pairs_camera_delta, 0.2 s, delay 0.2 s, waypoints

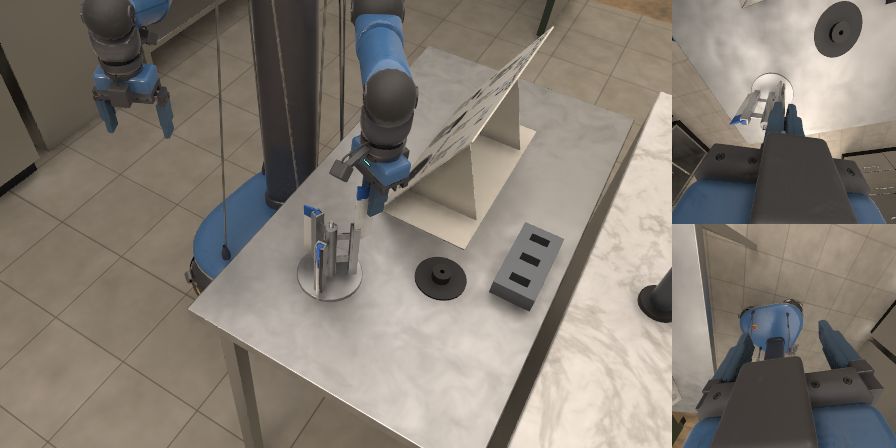R -356 -178 1097, -3 65 76, -99 -10 5, 94. L 62 -33 1014, -6 66 75, 54 65 -53, 7. Base. Camera 934, 3 -65 -76

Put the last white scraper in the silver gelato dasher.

R: position x=+0 y=+0 z=+0 | L: position x=-2 y=+50 z=+60 rotation rx=-0.1 ry=+0.2 rz=+0.4 grip=-7 | base forward=+0 left=+0 turn_left=+0.0
